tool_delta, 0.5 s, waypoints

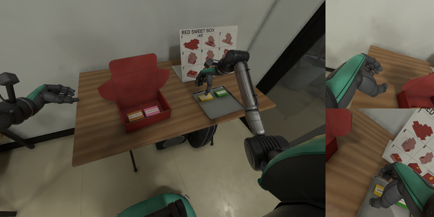R 228 437 500, -5 98 -17, -31 15 94, 69, tips 15 5 125, 21 89 125, 4 89 125, -13 89 122, -27 91 108. L -325 372 351, 62 59 51, 65 -2 -76, 36, tips 15 -21 124, 21 -72 125, 4 -72 125, -12 -73 122, -28 -75 109. Base. Head -20 41. Camera 1245, 5 77 63, 100 -6 0

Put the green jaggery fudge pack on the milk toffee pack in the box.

R338518500482489495501t500500500i500500500m500500500l500500500 L500500500500500500499t500499500i500500500m500500500l500500500
